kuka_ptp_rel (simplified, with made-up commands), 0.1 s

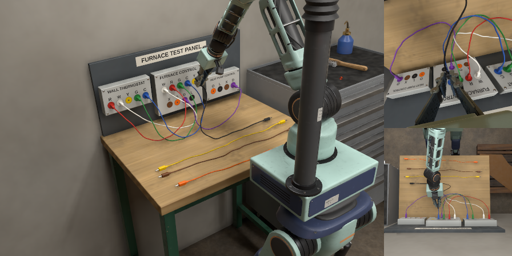R joints -12 26 -19 108 46 17 -48, 650 -13 190, 57 5 -82, -8 100 1, 11. Torso joints 407. Base. Camera -622 742 785, 77 -42 -48, -51 -86 -6

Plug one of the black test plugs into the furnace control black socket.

PTP_REL {A1 3.38, A2 2.66, A3 4.10, A4 -0.71, A5 2.18, A6 -3.04, A7 -2.47}
GRIP(0.0)
